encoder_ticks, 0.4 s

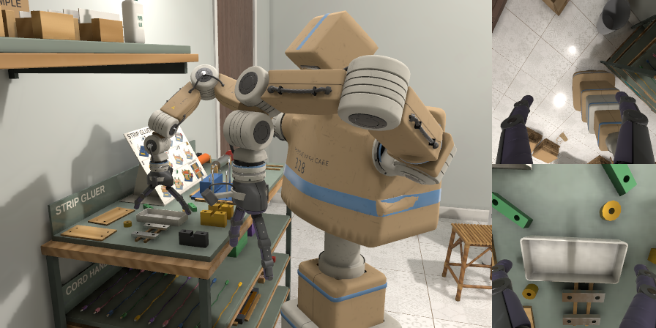R joints -48 135 14 95 -43 24 -5, 384 -477 847, -1 0 -100, -73 68 1, 126, tips 0 -97 131, 0 97 132. L joints 125 27 -106 101 -84 28 -108, 392 219 995, 0 0 -100, 0 -100 0, 126, tips 0 75 146, 0 -74 147. Torso joints 444. Base. Camera 712 891 1354, -41 -88 -24, -90 43 -1
1502,3589,2203,3129,1561,2318,1986,126,0,-97,131,0,97,132,3471,2351,840,3200,1095,2371,819,126,0,75,146,0,-74,147,444,0,0,2048

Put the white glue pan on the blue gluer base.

1469,3586,2209,3121,1581,2299,1989,126,0,-96,130,0,97,132,3471,2351,840,3200,1095,2371,819,126,0,75,146,0,-74,147,444,0,0,2048
